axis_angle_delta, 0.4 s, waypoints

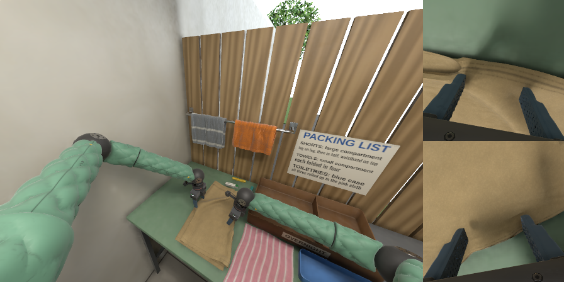R 693 42 48, 7 28 -96, 97 -26 0, 70. L 752 258 48, -1 -3 -100, 97 -26 0, 70. Base. Camera 155 25 817, 86 22 -46, 25 -97 0

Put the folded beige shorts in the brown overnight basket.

right position: 0.1 0.4 -2.2; rotation: 0.19 -0.97 0.11 0.1
left position: -0.2 -0.5 -2.5; rotation: 0.98 -0.18 0.01 1.7
base: 0.0 0.0 0.0
